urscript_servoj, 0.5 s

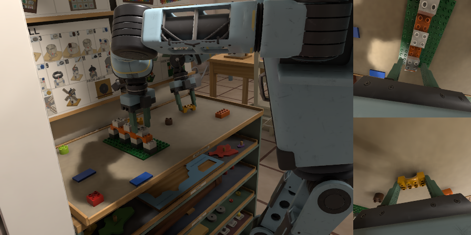R joints 71 61 -82 83 -84 78 -118, 406 -396 842, -25 24 -94, -69 -72 0, 63. L joints 103 2 -116 74 99 -65 45, 475 -21 905, 0 0 -100, -44 -90 0, 47. Torso joints 501. Base. Camera 106 815 1305, 26 -89 -38, -96 -26 -5
servoj([1.2377, 1.0661, -1.4258, 1.4431, -1.4652, 1.3684, -2.0664]) # right
rq_move(110) # right
servoj([1.7964, 0.0274, -2.0263, 1.2955, 1.7245, -1.1387, 0.7788]) # left
rq_move(147) # left
set_torso([0.501])
set_base([0.000, 0.000, 0.0000])

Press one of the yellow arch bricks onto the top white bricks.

servoj([1.3216, 1.0264, -1.3910, 1.6015, -1.4929, 1.3919, -1.6242]) # right
rq_move(132) # right
servoj([1.8698, 0.2393, -2.0209, 1.3830, 1.7522, -1.1703, 0.6352]) # left
set_base([0.000, 0.000, -0.0002])
